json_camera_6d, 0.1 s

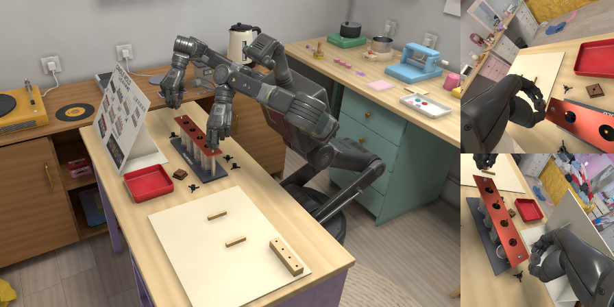R -209 -193 1526, 0 82 57, -43 51 -74, 22, tips 15 27 124, 24 64 126, 6 65 125, -10 42 56, -22 41 51. L -50 -36 1315, 0 82 57, 24 -56 80, 22, tips 15 -29 124, 24 -66 126, 6 -65 125, -10 -42 56, -22 -42 51. Base. Camera 878, 0 -82 -57
{"right": {"position": [-0.209, -0.193, 1.526], "rotation": [0.901, 0.251, -0.354, -0.434, 0.515, -0.739], "gripper": 0.022, "thumb": [0.015, 0.027, 0.124], "index": [0.024, 0.064, 0.126], "middle": [0.006, 0.065, 0.125], "ring": [-0.010, 0.042, 0.056], "little": [-0.022, 0.041, 0.051]}, "left": {"position": [-0.050, -0.036, 1.315], "rotation": [-0.971, -0.135, 0.197, 0.239, -0.557, 0.796], "gripper": 0.022, "thumb": [0.015, -0.029, 0.124], "index": [0.024, -0.066, 0.126], "middle": [0.006, -0.065, 0.125], "ring": [-0.010, -0.042, 0.056], "little": [-0.022, -0.042, 0.051]}, "base": [0.000, 0.000, 0.000]}

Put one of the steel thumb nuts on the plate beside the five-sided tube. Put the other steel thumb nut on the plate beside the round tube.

{"right": {"position": [-0.194, -0.179, 1.521], "rotation": [0.932, 0.209, -0.296, -0.362, 0.533, -0.765], "gripper": 0.007, "thumb": [0.016, 0.039, 0.121], "index": [0.023, 0.058, 0.124], "middle": [0.006, 0.059, 0.123], "ring": [-0.010, 0.044, 0.056], "little": [-0.022, 0.042, 0.051]}, "left": {"position": [-0.058, -0.038, 1.325], "rotation": [-0.999, -0.027, 0.041, 0.049, -0.565, 0.824], "gripper": 0.007, "thumb": [0.017, -0.043, 0.120], "index": [0.022, -0.057, 0.123], "middle": [0.006, -0.060, 0.123], "ring": [-0.010, -0.043, 0.056], "little": [-0.022, -0.042, 0.050]}, "base": [0.000, 0.000, 0.000]}
